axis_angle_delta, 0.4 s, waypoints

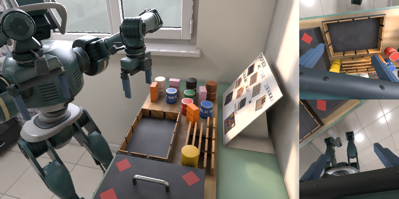R 314 -162 342, 0 0 -100, 0 -100 0, 110. L 397 127 277, 0 0 -100, 0 100 0, 110. Base. Camera 827 -379 638, -51 67 -53, 82 58 -5

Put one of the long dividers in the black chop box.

right position: -0.1 0.1 0.1; rotation: -0.92 -0.39 0.04 0.1
left position: -0.1 0.1 0.0; rotation: -0.65 -0.76 0.00 0.2
base: 0.5 -0.3 -1.6
